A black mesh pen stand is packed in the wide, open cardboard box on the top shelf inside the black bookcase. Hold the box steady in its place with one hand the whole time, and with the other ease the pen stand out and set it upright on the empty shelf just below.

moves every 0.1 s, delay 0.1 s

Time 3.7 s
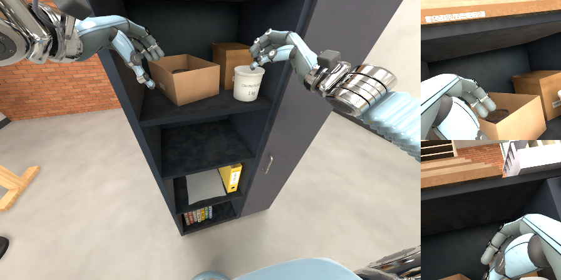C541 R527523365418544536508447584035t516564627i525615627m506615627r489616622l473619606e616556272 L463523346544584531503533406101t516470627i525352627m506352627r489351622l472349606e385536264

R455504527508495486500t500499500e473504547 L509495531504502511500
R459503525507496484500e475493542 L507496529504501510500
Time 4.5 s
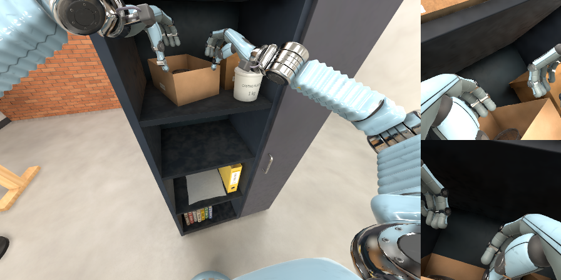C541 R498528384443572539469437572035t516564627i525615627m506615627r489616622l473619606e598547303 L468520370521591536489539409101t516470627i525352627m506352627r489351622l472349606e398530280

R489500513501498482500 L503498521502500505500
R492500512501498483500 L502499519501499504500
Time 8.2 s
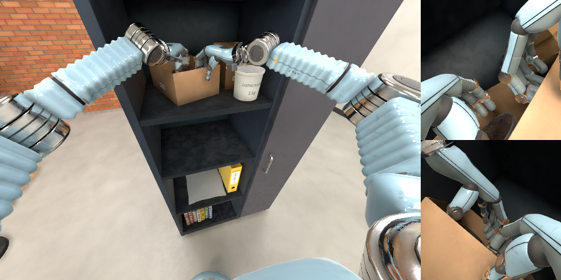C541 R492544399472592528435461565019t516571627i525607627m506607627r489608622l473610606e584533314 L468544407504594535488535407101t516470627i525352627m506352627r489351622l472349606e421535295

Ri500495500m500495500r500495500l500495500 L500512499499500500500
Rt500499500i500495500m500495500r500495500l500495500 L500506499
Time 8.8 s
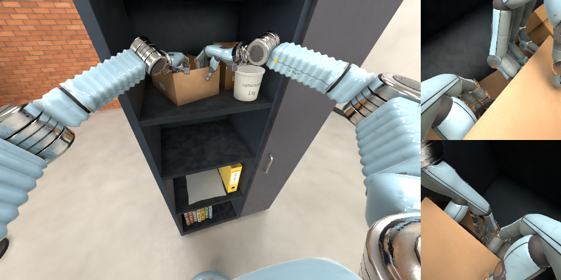C541 R492544399473592528435461565010t516571628i525597627m506598627r489598623l472600606e584533314 L468550406504594533488534407101t516470627i525352627m506352627r489351622l472349606e420539295

Rt500503499m500501500r500496500l500496500 Lt500499501i500505500m500505500r500505500l500505500
Rt500507498i499498499m500501500 Lt500498502
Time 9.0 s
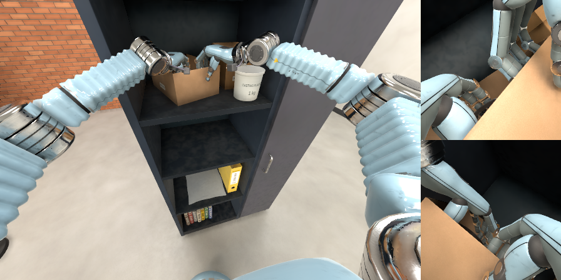C541 R492544399473592528435461565009t516570628i525596627m506595627r489595622l472598606e584533314 L468550406504594533488534407101t516470627i525352627m506352627r489351622l472349606e420539295

R500499499t501511494i499495498m500498499r499500500l501500500 Lt500496500i500505500m500505500r500505500l500504499
Rm500497499r500499500l500499500 Lt500495499i500505500m500505500r500505500l500504499
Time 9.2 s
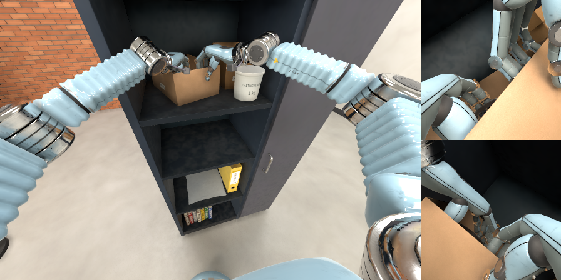C541 R492544399473592528435461565007t516573628i525595627m506597627r489593622l472595606e584533314 L468550406504594533488534407097t516469628i525356627m506356627r489355622l472354607e420539295

Lt500496499i500505500m500505500r500505500l500504500
Rt500504498 Li500505500m500505500r500505500l500505500
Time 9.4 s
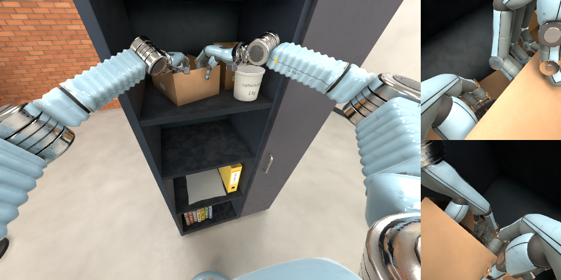C541 R492544399473592528435461565001t516576624i524594626m506595626r488593623l473596606e584533314 L468550406504594533488534407092t516467629i525359627m506359627r489358622l473356606e420539295

Rt500502499i499495499r500499500 Lt500496499i500505500m500505500r500505500l500505500
Rl501499500 Lt500502499i500501500m500501500r500506500l500506500
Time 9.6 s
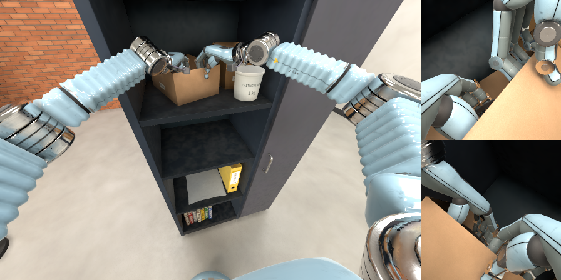C541 R492544399473592528435461565000t517578624i525595627m506594626r489592622l472595606e584533314 L468550406504594533488534407087t516465627i525362627m506362627r489361622l473359607e420539295

Lt500498501i500503501m500501500
Ri499495498 Lt500494501i500505501m500503500
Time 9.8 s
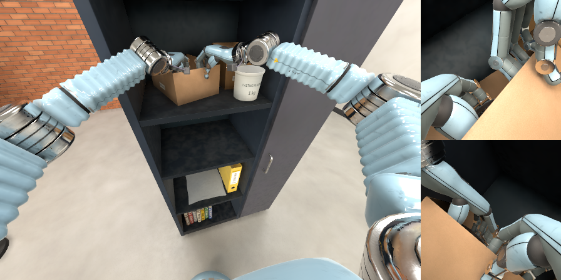C541 R492544399473592528435461565000t517578624i525594627m506594626r489592622l472595606e584533314 L468550406504594533488534407087t516466627i525363627m506362627r489365622l473363607e420539295

Lt500491502i500507501
Lm500504501
Lt500491501i499508500m500506500r500502500l500501500
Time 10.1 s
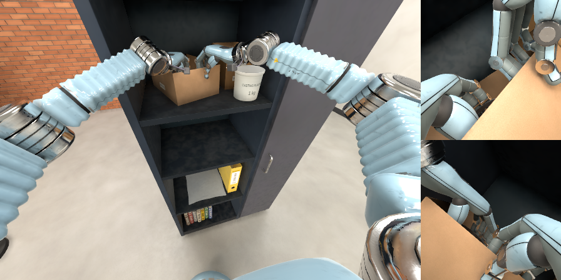C541 R492544399473592528435461565000t517578624i525594627m506594626r489592622l473595606e584533314 L468550406504594533488534407083t516463628i525364627m506362627r489367622l473365607e420539295

Li499508501
Lt500493501
L500499499r500502500
L500493499501499500500
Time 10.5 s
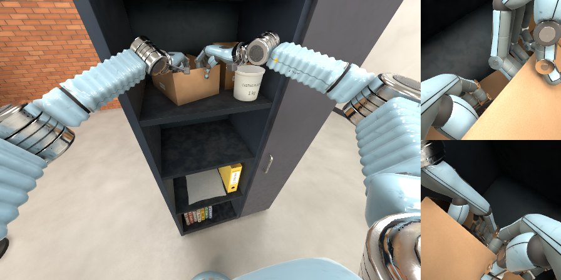C541 R492544399473592528435461565000t517578624i525594627m506594626r489592622l473595606e584533314 L468550406504594533488534407083t516463627i525364627m506363627r489367622l473366607e420539295

L500485499502498500500
L499476499503498500500
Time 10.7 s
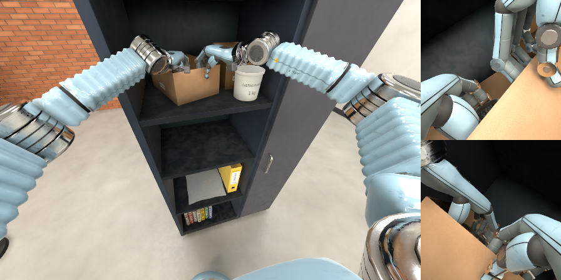C541 R492544399473592528435461565000t517578624i525594627m506594626r489592622l473595606e584533314 L468548406504594534489535407083t516463628i525364627m506363627r489368622l473366607e420538295

Rt500501500 L498470497504498500500
L497466495504497500500
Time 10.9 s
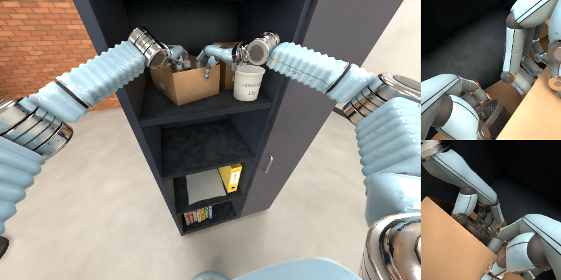C541 R492544399473592528435461565000t517578624i525594627m506594626r489592622l473595606e584533314 L468543406503593537491537407083t516463628i525364627m506363627r489368622l473366607e421536295

L497466493504497500500
Rt500503499l500500499 L498470493504497500500e498486498
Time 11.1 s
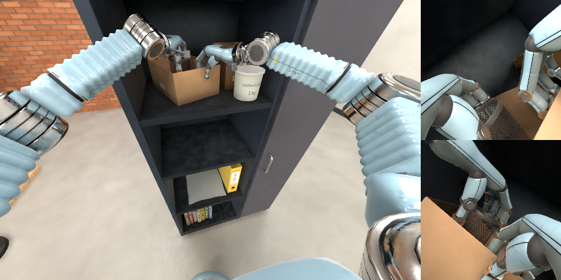C541 R492544399473592528435461565001t517577624i524594626m506594626r489592622l473595606e584533314 L468535405503592539493540408083t516463628i525364627m506363627r489368622l473366607e421534295

L499476493503498500500e497486498
L499487495501499500500e498494498
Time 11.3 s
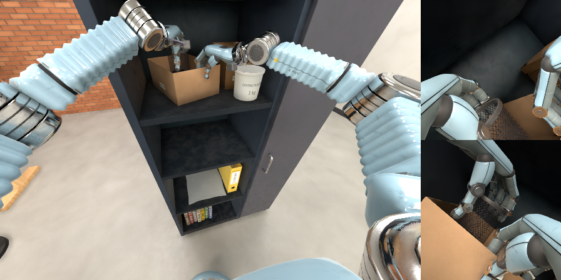C541 R492544399473592528435461565000t517577624i524594626m506594626r489592622l473595606e584533314 L467529404502591542495542410083t516463628i525364627m506363627r489368622l473366607e420530294

Le500498500
hold
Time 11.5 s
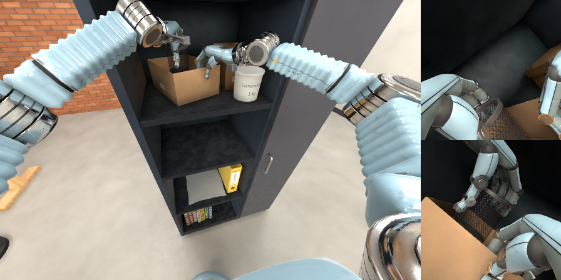C541 R492544399473592528435461565000t517577624i524594626m506594626r489592622l473595605e584533315 L467527403502590543495543410083t516463628i525364628m506363627r489368622l473366607e419528294

hold
hold
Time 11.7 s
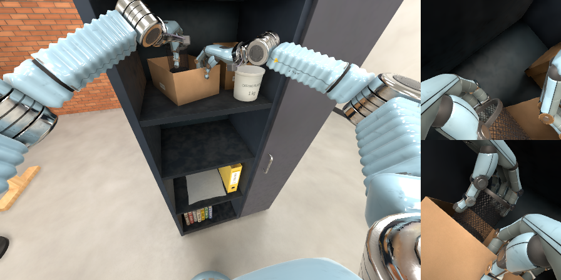C541 R492544399473592528435461565000t517577624i524594626m506594626r489592622l473595605e584533314 L467527403502590543495543410083t516463628i525364628m506363627r489368622l473366607e420529294

hold
L501490494501499499500
